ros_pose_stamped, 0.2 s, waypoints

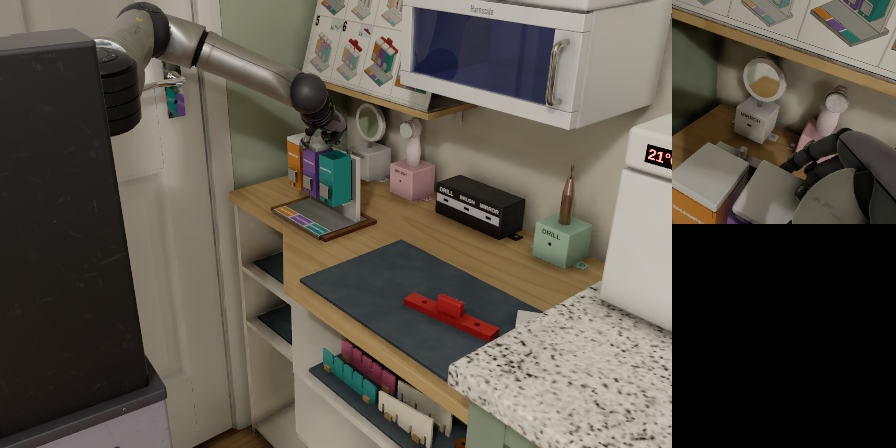R 316 -634 912, 56 5 -83, 8 -100 0, 33, tips 12 9 105, 13 72 105, 5 37 62, -8 34 55. Base. Camera -837 43 1365, 77 -48 -43, -53 -85 -1
pose: {position: {x: 0.3157, y: -0.6335, z: 0.9122}, orientation: {x: -0.956, y: -0.039, z: -0.292, w: 0.014}}
gripper: {position: 0.0334}
thumb: {thumb_x: 0.0123, thumb_y: 0.0087, thumb_z: 0.1046}
index: {index_x: 0.0127, index_y: 0.0725, index_z: 0.1055}
middle: {middle_x: 0.0054, middle_y: 0.0369, middle_z: 0.0625}
ring: {ring_x: -0.0083, ring_y: 0.0338, ring_z: 0.0552}
base: {forward: 0.0000, left: 0.0000, turn_left: 0.000}

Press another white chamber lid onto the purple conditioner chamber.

pose: {position: {x: 0.3148, y: -0.6319, z: 0.9136}, orientation: {x: -0.956, y: -0.036, z: -0.290, w: 0.015}}
gripper: {position: 0.0302}
thumb: {thumb_x: 0.0133, thumb_y: 0.0087, thumb_z: 0.1046}
index: {index_x: 0.0127, index_y: 0.0711, index_z: 0.1046}
middle: {middle_x: 0.0054, middle_y: 0.0364, middle_z: 0.0622}
ring: {ring_x: -0.0083, ring_y: 0.0338, ring_z: 0.0562}
base: {forward: 0.0001, left: 0.0000, turn_left: 0.000}
